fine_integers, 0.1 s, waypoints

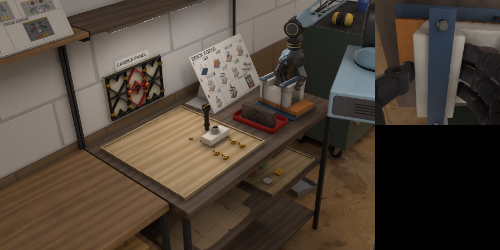R 439 -576 146, 0 0 -100, 91 -42 0, 50, tips 0 -38 175, 30 35 178, 0 35 178, -30 35 178. Base. Camera 59 1307 1052, 38 -77 -51, -91 -42 -5
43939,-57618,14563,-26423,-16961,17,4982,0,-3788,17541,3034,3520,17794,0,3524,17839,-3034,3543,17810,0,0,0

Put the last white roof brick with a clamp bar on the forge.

43923,-57628,14440,-26427,-16975,27,5407,0,-4114,17553,3034,3747,17800,0,3752,17836,-3034,3771,17817,-58,-3,-2
